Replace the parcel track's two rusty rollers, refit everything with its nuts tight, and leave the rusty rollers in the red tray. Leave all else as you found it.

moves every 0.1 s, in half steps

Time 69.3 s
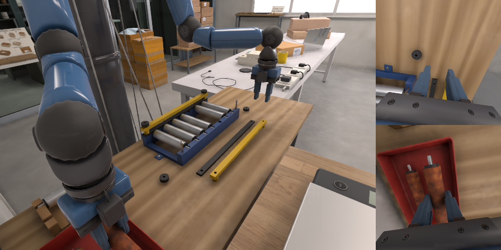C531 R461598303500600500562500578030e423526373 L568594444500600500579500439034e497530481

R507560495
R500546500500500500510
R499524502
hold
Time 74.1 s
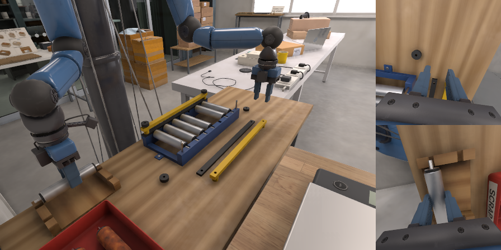C531 R419600345500600500578500438030e401535422 L568594444500600500579500439034e497530481

R503478504
R500494500
hold
hold
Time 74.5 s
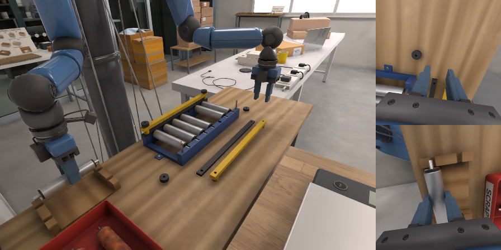C531 R419599345500600500579500439030e401535423 L568594444500600500579500439034e497530481

hold
R521484495500492500500
R546466490500482500500
R573454497497466501500
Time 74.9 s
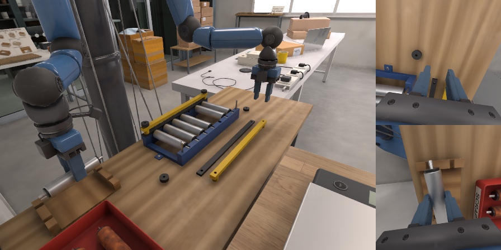C531 R426594344500600500585500447030e400535420 L568594444500600500579500439034e497530480

R596452511497450501500
R601462536497438501500
R599474557496432500500
R598478568494430499500
